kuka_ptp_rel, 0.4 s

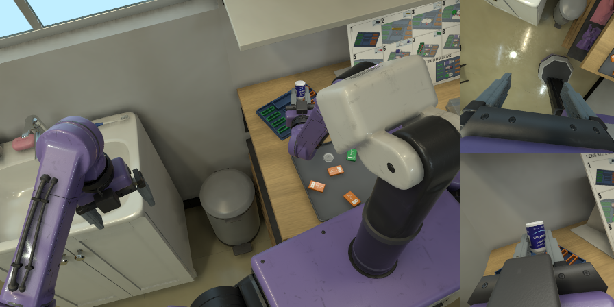R joints 108 -12 8 90 -111 -92 -167, 656 -223 928, 89 -45 -3, -45 -89 0, 31. L joints 159 80 60 120 9 -158 -67, 340 341 1205, 0 0 -100, 0 -100 0, 94. Torso joints 768. Base. Camera -71 197 1827, 56 -12 -82, -39 -91 -14

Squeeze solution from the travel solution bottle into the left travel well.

R: GRIP(1.0)
